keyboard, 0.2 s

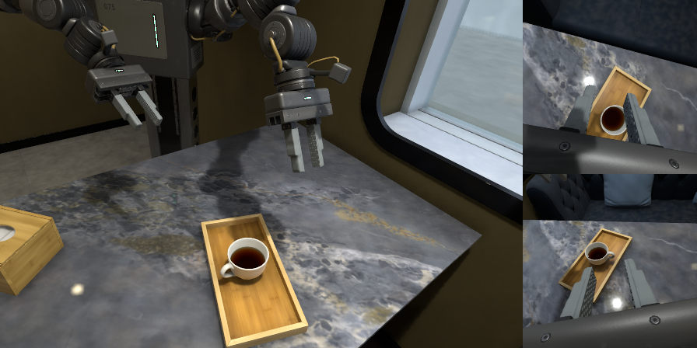R -203 303 573, 64 51 -58, -62 -11 -78, 36. L 103 307 466, 24 85 -47, -81 -9 -58, 36. Camera 612, 4 59 81, 100 -7 0

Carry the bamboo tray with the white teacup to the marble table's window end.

R> d9 r2 s9 e3 l2 L> r3 s14 e5 l2
